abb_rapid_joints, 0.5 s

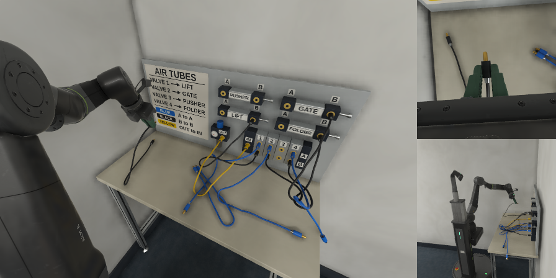R joints 48 30 73 -18 58 47, 359 -522 1026, 2 -43 -90, -100 -3 0, 13. Torso joints 361. Base. Head -63 37. Camera -130 -79 1417, 36 -71 -60, -89 -45 0
MoveAbsJ [48.5,29.7,73.4,-18.5,58.1,47.0], vmax, fine, tool0;
g_MoveTo 13.0;
Set_torso [361.3];
Set_base [0.0,0.0,0.0];
Set_head [-63.1,37.1];

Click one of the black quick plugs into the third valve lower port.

MoveAbsJ [53.4,14.6,85.8,-16.1,59.6,40.6], vmax, fine, tool0;
g_MoveTo 0.5;
Set_head [-62.9,37.1];
